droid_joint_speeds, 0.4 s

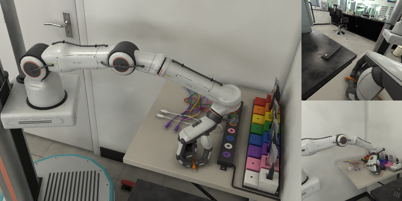R joints 17 73 38 -74 125 131, 642 -339 -3, 0 -42 -91, -100 1 0, 0, tips 25 52 154, 27 79 156, 10 62 93, -14 58 83, -30 58 75. Torso joints 525. Base. Camera 391 -1119 919, 8 79 -61, 100 -9 2

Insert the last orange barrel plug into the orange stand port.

[0.00, -0.04, 0.00, -0.04, 0.06, -0.06, 1.00, 0.001, -0.002, 0.001, 0.000, 0.000, 0.000, 0.000, 0.004, -0.006, 0.001, 0.005, -0.003, -0.001, 0.001, -0.002, 0.000, 0.000, 0.000, 0.000]
